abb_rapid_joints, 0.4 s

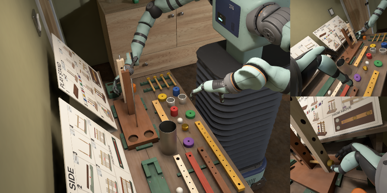R joints 56 45 -88 73 57 20 80, 553 -92 64, 2 91 -42, 100 -2 1, 26, tips 13 20 104, 18 58 105, 3 60 105. L joints -20 71 28 133 113 -67 21, 327 313 262, 2 -31 -95, -88 45 -16, 81, tips 13 10 103, 18 -89 104, 3 -90 105. Torso joints 307. Base. Camera 691 941 882, -18 -75 -64, -95 30 -9
T_ROB_R: MoveAbsJ [56.5,44.9,-88.4,72.6,56.7,20.5,80.1], vmax, fine, tool0;
T_ROB_R: g_MoveTo 26.2;
T_ROB_R: Set_thumb [12.8,20.2,104.0];
T_ROB_R: Set_index [18.2,58.5,105.1];
T_ROB_R: Set_middle [3.3,59.5,105.4];
T_ROB_L: MoveAbsJ [-19.7,71.0,28.0,133.5,112.8,-67.3,21.3], vmax, fine, tool0;
T_ROB_L: g_MoveTo 80.6;
T_ROB_L: Set_thumb [12.7,10.3,103.3];
T_ROB_L: Set_index [17.8,-89.1,104.2];
T_ROB_L: Set_middle [3.4,-89.6,105.2];
Set_torso [307.1];
Set_base [0.0,0.0,0.0];

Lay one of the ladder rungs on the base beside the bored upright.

T_ROB_R: MoveAbsJ [59.6,43.9,-88.7,71.9,58.0,12.4,80.8], vmax, fine, tool0;
T_ROB_R: g_MoveTo 27.1;
T_ROB_R: Set_thumb [12.4,19.5,104.9];
T_ROB_R: Set_index [18.2,59.1,105.0];
T_ROB_R: Set_middle [3.3,59.7,105.4];
T_ROB_L: MoveAbsJ [-19.8,71.0,28.0,133.5,112.8,-67.3,21.3], vmax, fine, tool0;
Set_base [0.1,-0.1,0.0];
